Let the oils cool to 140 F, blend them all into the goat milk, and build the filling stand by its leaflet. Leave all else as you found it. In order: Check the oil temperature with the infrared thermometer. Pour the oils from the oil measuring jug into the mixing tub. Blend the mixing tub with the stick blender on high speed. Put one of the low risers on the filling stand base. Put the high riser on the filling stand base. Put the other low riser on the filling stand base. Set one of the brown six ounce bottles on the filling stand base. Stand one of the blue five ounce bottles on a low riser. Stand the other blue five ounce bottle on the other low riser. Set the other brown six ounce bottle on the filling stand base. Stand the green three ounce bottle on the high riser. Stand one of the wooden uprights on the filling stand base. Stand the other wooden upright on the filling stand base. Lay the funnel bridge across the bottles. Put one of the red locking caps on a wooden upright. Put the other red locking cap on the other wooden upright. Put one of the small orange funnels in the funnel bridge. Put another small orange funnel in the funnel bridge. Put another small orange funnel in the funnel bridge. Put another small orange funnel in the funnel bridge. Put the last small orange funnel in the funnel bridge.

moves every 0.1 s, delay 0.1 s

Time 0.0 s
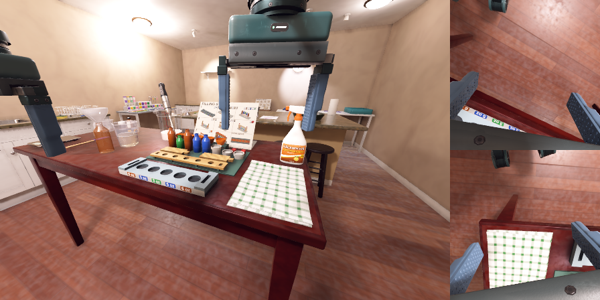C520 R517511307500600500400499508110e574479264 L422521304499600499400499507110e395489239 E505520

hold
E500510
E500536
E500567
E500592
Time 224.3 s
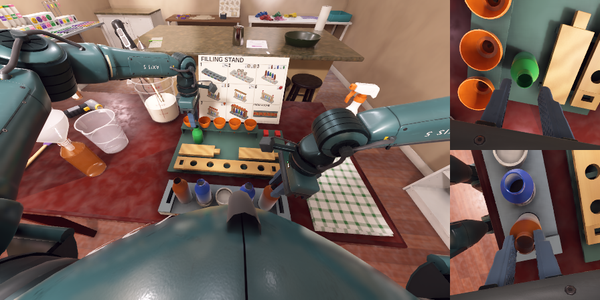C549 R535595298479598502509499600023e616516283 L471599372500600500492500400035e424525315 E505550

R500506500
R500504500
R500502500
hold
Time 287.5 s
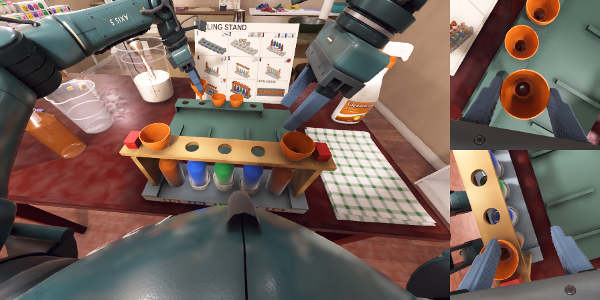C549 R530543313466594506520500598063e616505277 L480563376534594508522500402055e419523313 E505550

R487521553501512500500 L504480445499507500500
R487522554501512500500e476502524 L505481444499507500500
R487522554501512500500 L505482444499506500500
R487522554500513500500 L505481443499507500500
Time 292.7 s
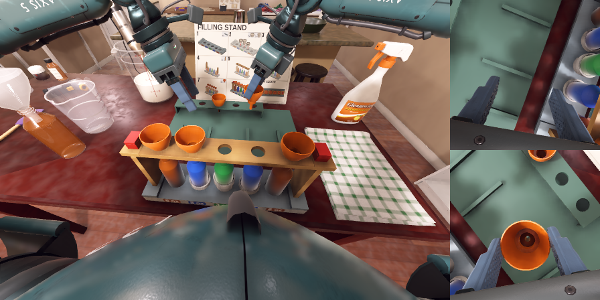C549 R521554352470594517549499587055e594508297 L482554339535594502506500400063e398518300 E505550

R502482443499487500500 L508522551500494500500e525505518
R499482442499486500500 L510522552501493501500
R496482442499486500500e514491482 L513522551501493500500
R493483443499486500500e509489484 L517522550501494500500
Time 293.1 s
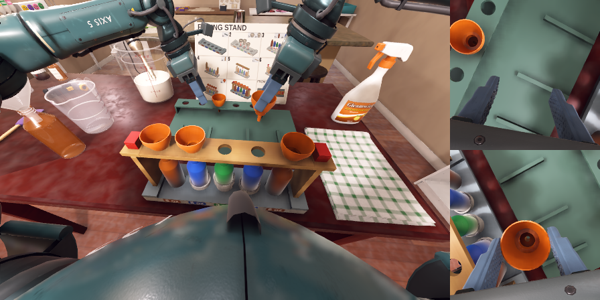C549 R522547327467594511531499595055e606505288 L486563361534594505516499401063e409521308 E505550

R491484445499487500500 L519522548501494500500
R490489453499489500500 L519519543501494500500
R491493462499491500500 L516515537501495500500
R492497474499493500500 L512511526501497500500
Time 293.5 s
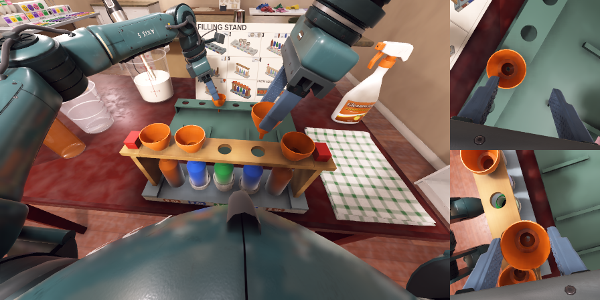C549 R519541305466594505514499599055e609501282 L493572380533594507524499403063e427526316 E505550

R495499484 L509507516501498500500
R497500493500498500500 L505503508
R499500498 L502500503
hold
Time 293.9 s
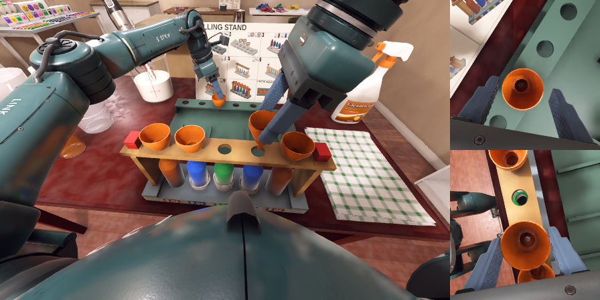C549 R517540299466594503508499600055e609500281 L496575386533594508526499403063e437528318 E505550

hold
R500504500
R499508500
R499514500
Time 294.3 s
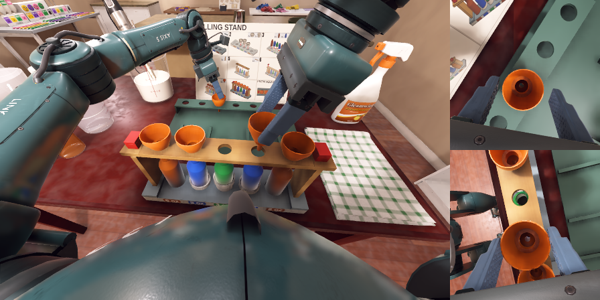C549 R517541299466594503508500600055e609500282 L497574387533594509526500403063e437528318 E505550

R499518500
R500518500e502504501
R500516500
R500511499
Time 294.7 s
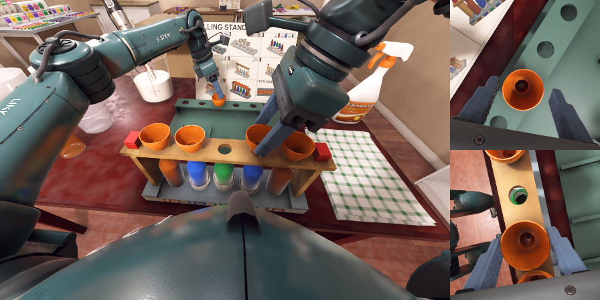C549 R517548299466594503508500600055e609502283 L497574386533594509526500403063e437528318 E505550

R500507500
hold
R500501500
hold
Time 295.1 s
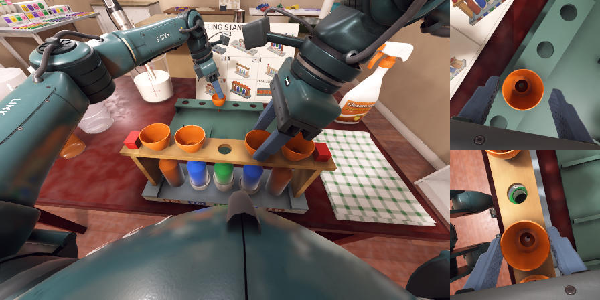C549 R517551299466594503508500600055e609503283 L497574387533594509526500403063e437528318 E505550

hold
L500504501
L500508501
L500513500
